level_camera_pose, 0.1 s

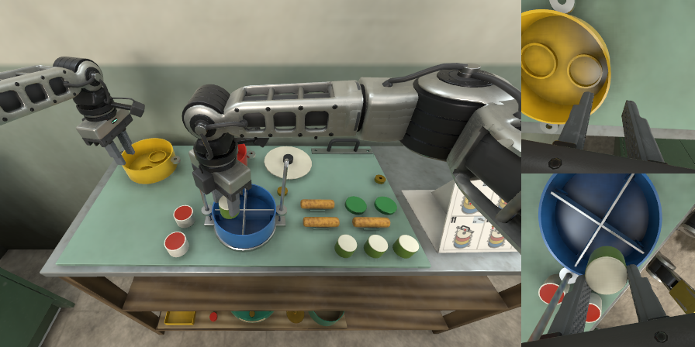R -71 379 281, 0 100 0, 72 0 -69, 39. L -355 395 448, 0 100 0, -17 0 -98, 32. Base. Head 0 46. Camera 518, 0 72 69, 100 0 0
R482595320500600500572500431039 L411599362500600500483500402032 B500500500 E500500

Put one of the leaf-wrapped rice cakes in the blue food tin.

R482605320500600500572500431037
